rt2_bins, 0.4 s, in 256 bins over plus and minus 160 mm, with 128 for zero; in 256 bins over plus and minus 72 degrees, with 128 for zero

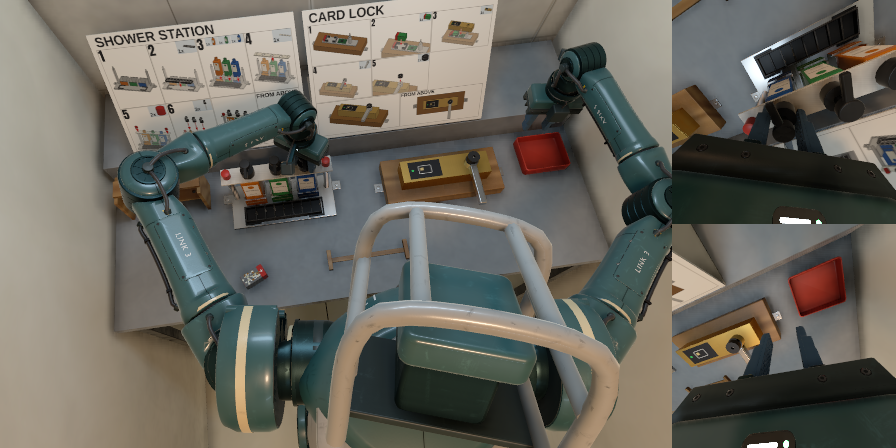R 581 -357 191, 1 0 -100, 0 -100 0, 34. L 507 172 145, 1 0 -100, 47 88 0, 31. Base. Camera 8 100 1089, 35 0 -94, 0 -100 0

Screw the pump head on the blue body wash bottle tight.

0 128 128 128 128 128 128 176 128 128 128 128 128 127 152 128 128 128
